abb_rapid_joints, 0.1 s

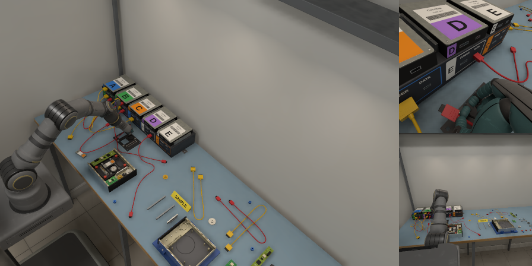R joints 5 43 26 94 118 -38 -36, 589 106 33, 32 44 -84, 29 -89 -35, 0, tips 16 30 91, 17 42 92, 6 37 53. Torso joints 564. Base. Camera -23 -871 1203, 54 44 -72, 71 -70 10
MoveAbsJ [5.2,43.4,26.3,93.5,118.1,-38.0,-35.7], vmax, fine, tool0;
g_MoveTo 0.0;
Set_thumb [15.5,30.3,91.1];
Set_index [16.6,41.7,92.0];
Set_middle [5.6,37.3,53.1];
Set_torso [564.3];
Set_base [0.0,0.0,0.0];

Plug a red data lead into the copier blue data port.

MoveAbsJ [6.5,44.8,27.2,91.7,118.7,-37.3,-38.8], vmax, fine, tool0;
Set_thumb [15.5,35.9,88.5];
Set_index [17.5,36.2,88.5];
Set_middle [5.6,38.3,52.6];
Set_base [0.0,0.2,0.0];
